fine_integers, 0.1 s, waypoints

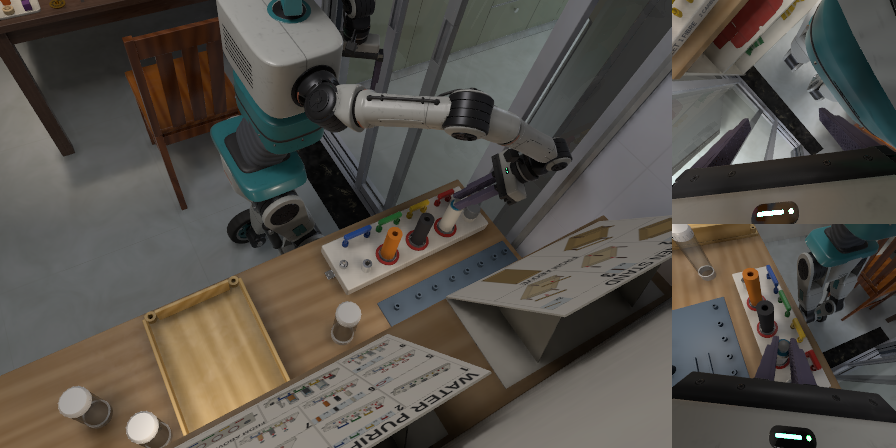R 328 -485 175, -52 31 -79, 52 86 0, 19. L 241 -39 228, 1 0 -100, -84 54 -1, 128. Base. Camera -386 -885 1164, 33 42 -85, 86 -50 9
32777,-48476,17456,-6743,-24099,-2266,1945,24144,-3920,22790,-15131,27500,-86,12800,0,0,0

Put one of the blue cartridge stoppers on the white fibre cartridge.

32763,-48495,17260,-6657,-24061,-2304,3045,24153,-3883,22818,-14957,27603,-75,12800,-17,3,-1
